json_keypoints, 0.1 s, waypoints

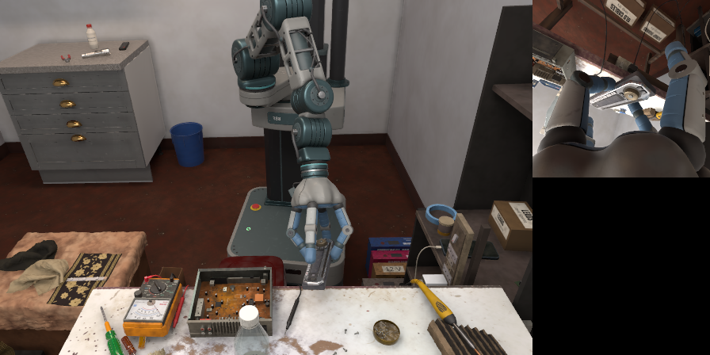R 689 155 58, 60 13 -79, 5 98 20, 36, tips 0 -26 156, 97 0 156, 0 29 157, -98 0 156. Camera 1348 179 652, -83 -17 -52, -17 98 -4
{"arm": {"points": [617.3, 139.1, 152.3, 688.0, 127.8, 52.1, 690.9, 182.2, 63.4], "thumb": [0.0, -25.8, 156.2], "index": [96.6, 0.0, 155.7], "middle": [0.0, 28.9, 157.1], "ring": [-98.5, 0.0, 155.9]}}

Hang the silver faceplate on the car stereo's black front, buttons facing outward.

{"arm": {"points": [588.3, 121.9, 147.8, 670.2, 121.2, 57.7, 676.4, 159.1, 72.4], "thumb": [0.0, -1.0, 142.6], "index": [96.7, 0.0, 155.6], "middle": [0.0, -10.6, 132.6], "ring": [-99.3, 0.0, 155.1]}}
